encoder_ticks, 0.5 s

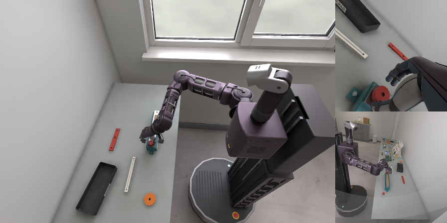R joints 89 31 -102 110 48 -76 90, 522 -43 72, 0 0 -100, 100 -4 0, 42, tips 20 7 105, 20 61 105, 6 62 105, -8 34 55, -18 33 50. Torso joints 601. Base. Camera 340 425 942, 8 -62 -78, -100 -9 -4
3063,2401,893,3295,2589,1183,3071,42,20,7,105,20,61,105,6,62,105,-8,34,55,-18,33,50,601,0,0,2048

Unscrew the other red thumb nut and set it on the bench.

3058,2362,904,3215,2602,1203,3033,30,9,20,103,20,61,105,6,62,105,-8,34,54,-18,33,50,601,0,0,2048
